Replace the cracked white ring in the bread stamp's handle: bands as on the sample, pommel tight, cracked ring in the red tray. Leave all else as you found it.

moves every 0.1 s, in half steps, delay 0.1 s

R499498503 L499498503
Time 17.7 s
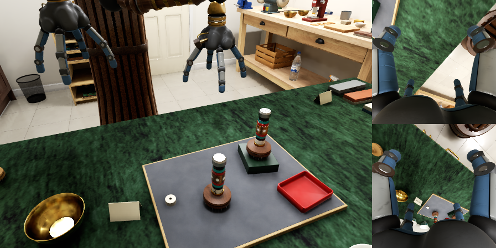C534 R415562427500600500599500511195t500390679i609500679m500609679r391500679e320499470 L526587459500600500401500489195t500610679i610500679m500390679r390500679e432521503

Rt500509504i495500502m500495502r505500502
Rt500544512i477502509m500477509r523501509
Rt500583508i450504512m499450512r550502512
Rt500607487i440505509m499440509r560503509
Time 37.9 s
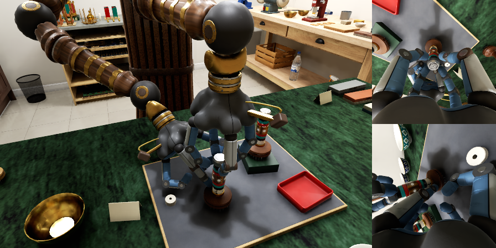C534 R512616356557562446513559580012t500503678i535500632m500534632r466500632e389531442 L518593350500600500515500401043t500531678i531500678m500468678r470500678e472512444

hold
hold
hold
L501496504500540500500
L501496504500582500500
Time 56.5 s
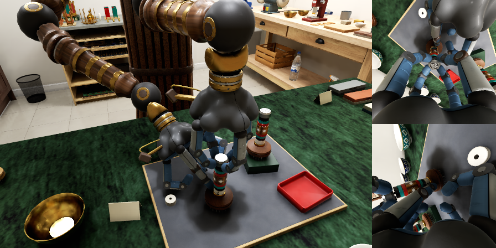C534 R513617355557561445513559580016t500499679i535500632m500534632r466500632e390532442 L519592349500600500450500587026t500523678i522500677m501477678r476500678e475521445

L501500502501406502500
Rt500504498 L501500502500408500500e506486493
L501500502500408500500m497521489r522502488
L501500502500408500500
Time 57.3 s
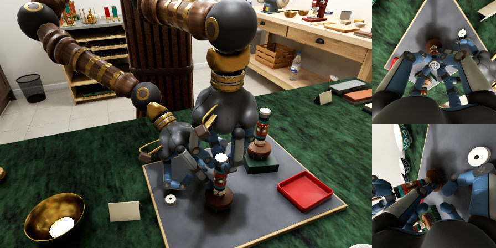C534 R513617355557561445513559580016t500499679i535500632m500534632r466500632e390532442 L519592349500600500408500461026t500523678i522500678m501477678r476500678e474515444

Rt500506497 L501500504499406498500e503490497
L501500504500408500500
L500500504498408501500t500492496i489499495m498512494r513501494
L499500503500408500500t500499500i499500500m500501500r501500500e507492495
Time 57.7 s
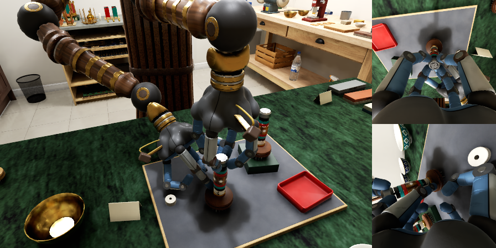C534 R513617355557561445513559580015t500499679i535500632m500534632r466500632e390532442 L519592349500600500456500410026t500523678i522500678m501477678r476500678e474513443

L499500503500414500500t500501500i501500500m500499500r499500500
R499502503t500506497 L501502502500448500500t500501500i501500500m500499500r499500500
R500496504 L501502502500482500500t500502499i501500499m499498499r498501499
R500494504 Lt500502499i502500499m499498499r497500499
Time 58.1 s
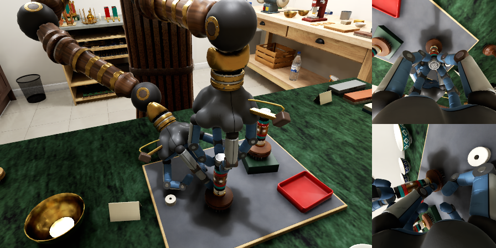C534 R513617355557561446513559580012t500502678i535500632m500534632r466500632e390531442 L519592349500600500514500401031t500525679i525501678m501475678r474499679e473512443

Lt500506500i507499500m499493500r493500500
Rt500496502 L500496504t500506501i507499501m499493501r494500501
hold
Rt500496502 Li503500501
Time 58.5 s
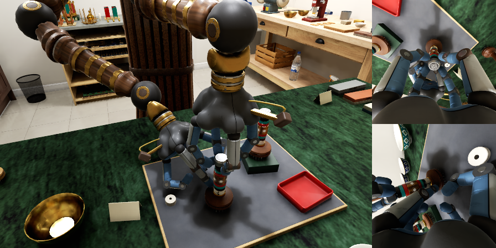C534 R513617355557562446513559580010t500504677i535500632m500534632r466500632e390531441 L519592349500600500515500401041t500531678i530500678m500469678r469500678e473512444

Lt500501500
L501498502500522500500
R501498502 L501498502500560500500
R503498501 L500498504500586500500
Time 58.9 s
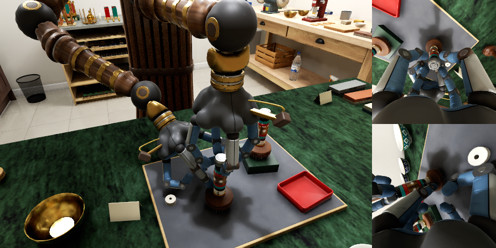C534 R513617355557562446513559580014t500500679i535500632m500534632r466500632e390530441 L519592349500600500508500400045t500532679i532500679m500467679r468500679e473512444

L500496504500592500500
L499496503500592500500
L501498502500592500500
R499500503 L501498504500592500500e514510497
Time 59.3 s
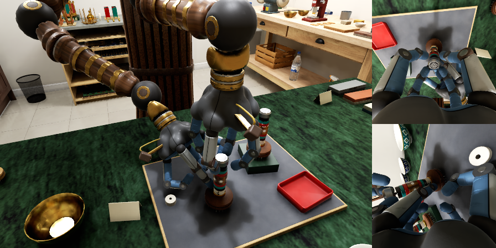C534 R513616355557562446513559580014t500500679i535500632m500534632r466500632e390530441 L519591349500600500443500418046t500532679i532500679m500467679r468500679e474515444

L499496503498592501500
L499496503498592501500
L499498503500594500500e516508496
L501498504500594500500
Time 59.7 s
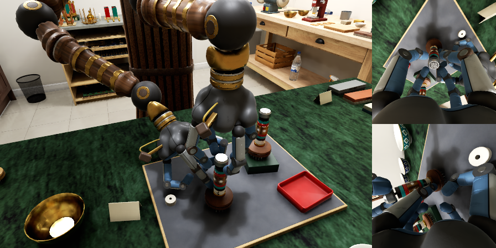C534 R513617355557562446513559580014t500500679i535500632m500534632r466500632e390530441 L519591349500600499403500476046t500533679i532500679m500467679r468500679e474518445

L499498503500592500500
L499498503500592500500e516510496
L501498502500592500500
L501498504500592500500
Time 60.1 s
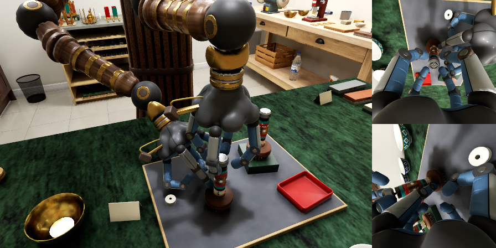C534 R513617355557562446513559580014t500500679i535500632m500534632r466500632e390530441 L519591349500600500412500547046t500533679i532500679m500467679r468500679e475521445

L501500504500592500500e518510495
L501498502500592500500
L499498503500592500500
L500500504500592500500e518512495
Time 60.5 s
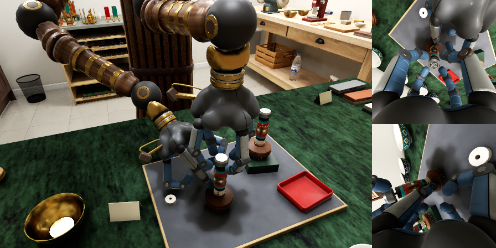C534 R513617355557562446513559580014t500500679i535500632m500534632r466500632e390530441 L519591349500600500464500593046t500533679i532500679m500467679r468500679e476524446

L501498504500592500500
L501496502500592500500
L499498503500594500500e518512497
L499500503500596500500
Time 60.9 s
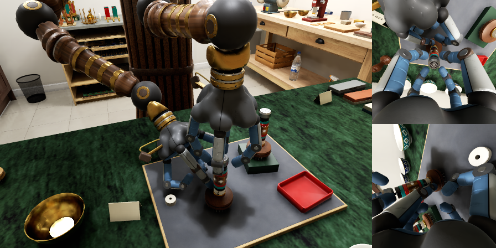C534 R513617355557562446513559580014t500500679i535500632m500534632r466500632e390530441 L519591349500600500535500594046t500533679i532500679m500467679r468500679e478528446

L501498502500596500500
L501498504500596500500e520510496
L501498504498596501500
L499498503498596501500
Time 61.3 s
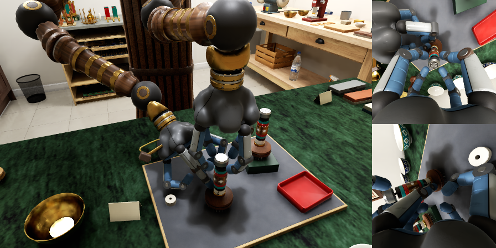C534 R513617355557562446513559580014t500500679i535500632m500534632r466500632e390530441 L519591349500600500589500545046t500533679i532500679m500467679r468500679e480531447

R499500503 L500500504500596500500e520512496
R501506502 L499498503500596500500
R501510502 L499498503500596500500t500497500i497500500m500502500r503500500
L501500504500598500500t500492500i491500500m500508500r508500500e523510498
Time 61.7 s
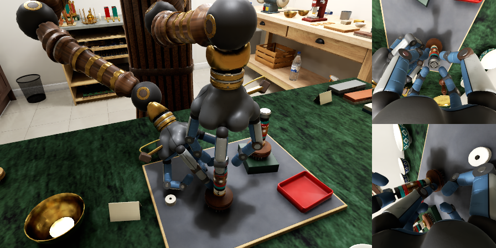C534 R513617355557562446513559580014t500500679i535500632m500534632r466500632e390531441 L519591349500600500596500472046t500533679i532500679m500467679r468500679e483535447

L503500501498594501500t500497500i498500500m500503500r502500500
L500500500498562501500t500495498i491500497m500508497r508500497
L501500502500522500500t500497500i496500500m500503500r504500500
L501496502500504500500t500496501m500503501
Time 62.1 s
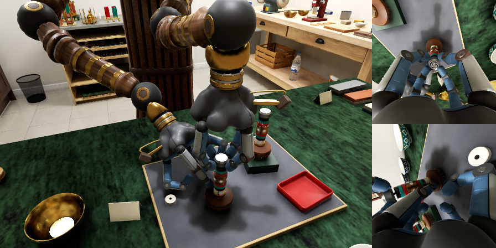C534 R513617355557561446513559580015t500499679i535500632m500534632r466500632e390531442 L519591349500600500559500420034t500527678i527500678m500473678r473500678e486539448

Lt500502500i502500500m500502501r497500501
Lt500498499i496500498m500502499r503500499
L501500502500496500500t500492495i487500494m500510494r512500494
L501500502500466500500t500486493i480500490m500517490r520500490
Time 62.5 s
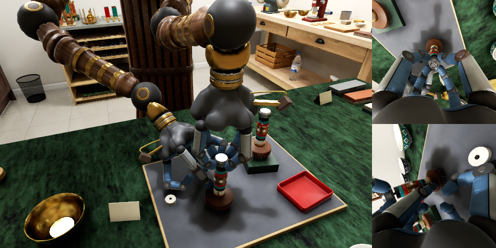C534 R513617355557561446513559580015t500499679i535500632m500534632r466500632e390531442 L519591349500600500558500419030t500526679i524500678m500476678r475500679e487539448

Rt500501499 L501498502500426500500t500485492i478500488m500519489r521500488e493480492
L501496502500408500500t500486493r520501489
L499496503500404500500
Rt500502499 L499496503500404500500e491474493
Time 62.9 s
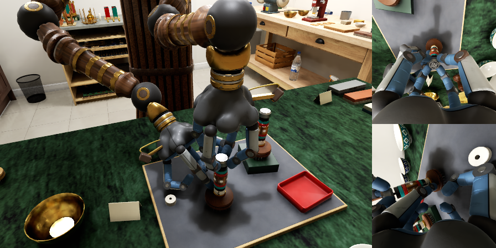C534 R513617355557561446513559580015t500499679i535500632m500534632r466500632e390531442 L519591349500600500588500453026t500523678i523500678m500478677r477499678e484536447

L501496502500404500500m499518490
L500498500500404500500
L500496500500404500500e495476491
L501496502500404500500
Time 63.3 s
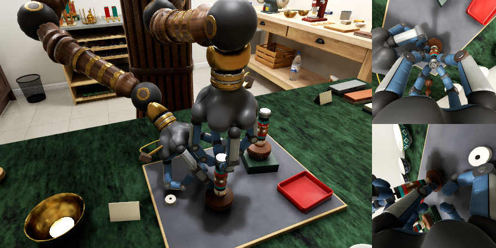C534 R513617355557561446513559580015t500499679i535500632m500534632r466500632e390531442 L519591349500600500596500526026t500523678i523500678m500478677r477499678e482532447

Rt500503499 L501498502500404500500e492468490
L501498502500404500500
L499498503500404500500
L499498503500404500500e499478492
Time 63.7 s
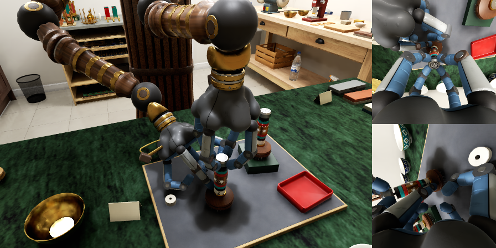C534 R513617355558561446513559580015t500500679i535500632m500534632r466500632e390531442 L519591349500600500553500585026t500523678i523500678m500478677r477499678e478527446

Rt500501499 L501498502500404500500
L501498502500406500500
L501498504500406500500
Rt500502498 L501498504500406500500e502482493
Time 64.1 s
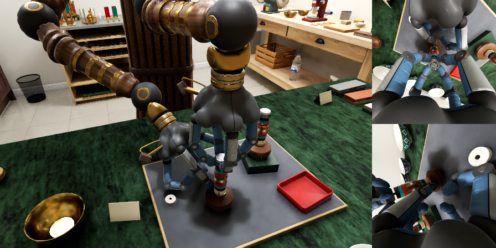C534 R513617355558561446513559580015t500499679i535500632m500534632r466500632e390531442 L519591349500600500482500598026t500523678i523500678m500478677r477499678e477523445

Rt500503498 L501498502500408500500
L499498503500408500500
Rt500504498 L500498504500408500500i479499488m499518491r520502489
L500498504500408500500e504484494
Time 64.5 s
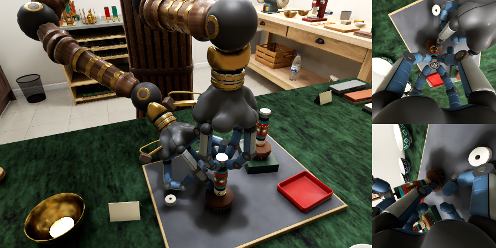C534 R513617355558561446513559580016t500499679i535500632m500534632r466500632e390531442 L519591349500600500421500561026t500523678i523500678m500477677r477499678e475520445

L501498502500408500500
L499498503500408500500
L499498503500408500500e506488493
L499498503498408501500
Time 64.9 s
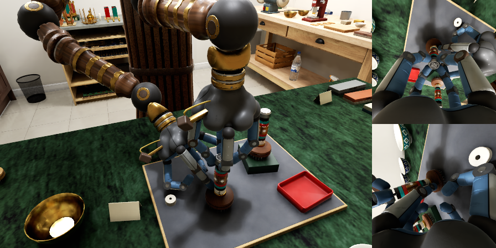C534 R513617355558561446513559580015t500499679i535500632m500534632r466500632e390531442 L519591350500600500401500486026t500523678i523499678m500477677r477499678e474517444

L499498503500408500500
Rt500504498 L499498503500408500500e506486493
L498498501500408500500
L499498503500408500500
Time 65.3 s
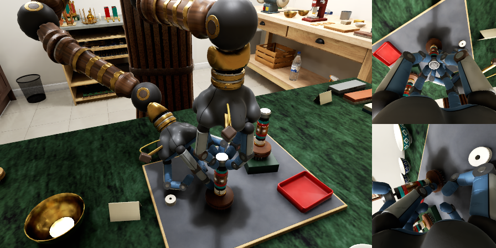C534 R513617355558561446513559580015t500499679i535500632m500534632r466500632e390531442 L519591350500600500428500430026t500523678i523499678m500477677r477499678e474515444

L499498503500408500500e507492495
L498498501500420500500
L498496501500456500500
L501494502
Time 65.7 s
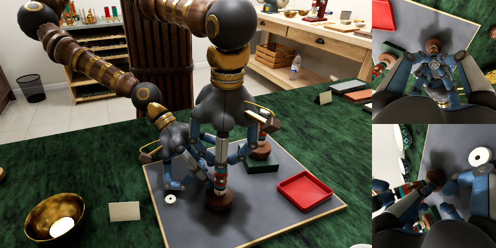C534 R513617355557561446513559580015t500500679i535500632m500534632r466500632e390531442 L519591350500600500488500401026t500523678i523499678m500477677r477499678e473513444

Rt500504498 L499492503
L499492503t500490496i482499491m500514493r516501492
L501496502500500500500t500491496i483499491m500513493
L501498502t500492496i485500492m500511494r514501493
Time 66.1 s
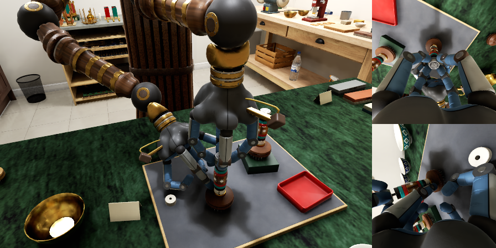C534 R513617355557561446513559580015t500500679i535500632m500534632r466500632e390531442 L519590350500600500494500400026t500523678i523499678m500477678r477499678e473512444

hold
hold
R498492505 L500474504
R495478508 L499448509e495474498
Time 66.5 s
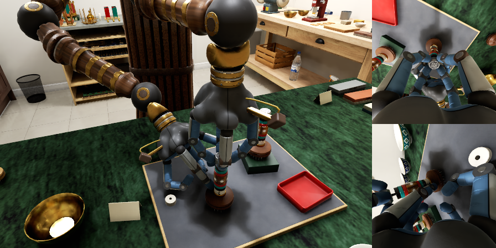C534 R513617355557561446513559580014t500500679i535500632m500534632r466500632e390531442 L519589350500600500494500400027t500524678i523499678m500477677r477499678e473512444

R482470520t500501500 L498430522498506501500t500490494i482499490m500513493r517501491e480464504
R465472537t500498501 L495424543500510500500t500490495i483499491m500512494r516501492
R451472551t500497501 L491436566501514497500t500489495i481499490m500514493r518501491
R441474559 L489456582502520499500t500488494i479500489m500516492r520501489
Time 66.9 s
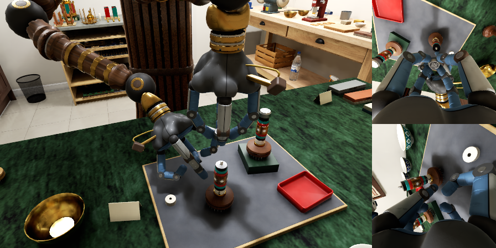C534 R508611360557562446513559580012t500502678i535500632m500534632r466500632e382529442 L518575356500600499488499401027t500523678i523499678m500477677r477499678e466506446

R438476562 L490480590502522499500t500487493i478500488m500517491r521501488e445510541
R438478562 L491500594502524499500e446516544
R440478562 L492524591502522499500m501517491e455528543
R443478558 L493542582502520499500
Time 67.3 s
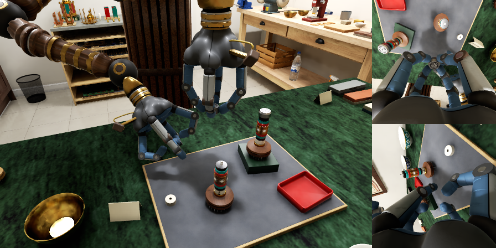C534 R493606374557561445513559580014t500500678i535500632m500534632r466500632e363530447 L516572375500600499471499404026t500523678i522499678m500477677r477499678e451507456

R454482548 L494562569504518499500
R468488534 L498576555502514499500
R485494517 L501586540503510501500
L502590527503506501500e503546518
